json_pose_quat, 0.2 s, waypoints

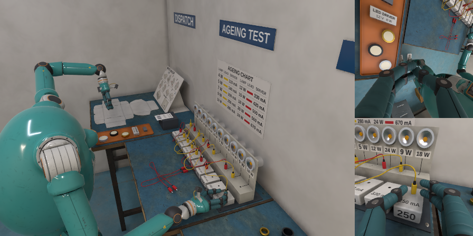R 576 -389 59, 100 0 -4, 1 -99 17, 24, tips 0 -21 146, 12 20 146, -12 20 147. L 360 395 230, -2 -51 -86, -3 -86 51, 0, tips 0 5 144, 12 -3 146, -12 -3 146. Base. Camera 36 -984 824, 44 78 -45, 86 -51 -3
{"right": {"position": [0.576, -0.389, 0.059], "rotation": [0.059, 0.719, 0.061, 0.690], "gripper": 0.024, "thumb": [0.000, -0.021, 0.146], "index": [0.012, 0.020, 0.146], "middle": [-0.012, 0.020, 0.147]}, "left": {"position": [0.360, 0.395, 0.230], "rotation": [0.265, 0.964, -0.017, -0.006], "gripper": 0.000, "thumb": [0.000, 0.005, 0.144], "index": [0.012, -0.003, 0.146], "middle": [-0.012, -0.003, 0.146]}, "base": [0.000, 0.000, 0.000]}

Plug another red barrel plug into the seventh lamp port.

{"right": {"position": [0.557, -0.387, 0.078], "rotation": [0.069, 0.729, 0.079, 0.677], "gripper": 0.025, "thumb": [0.000, -0.022, 0.146], "index": [0.012, 0.020, 0.147], "middle": [-0.012, 0.021, 0.147]}, "left": {"thumb": [0.000, 0.004, 0.144], "index": [0.012, -0.002, 0.145], "middle": [-0.012, -0.002, 0.146]}}
